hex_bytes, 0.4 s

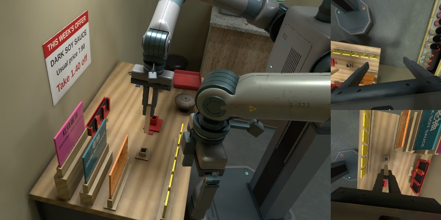R 11 609 744, -1 100 0, -98 -1 18, 15. L 123 520 382, 0 100 0, 11 0 -99, 128. Camera 804, 7 62 78, 99 -11 0

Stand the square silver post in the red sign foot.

3B07FD7F1800800800FF38027FC7FE800800800000
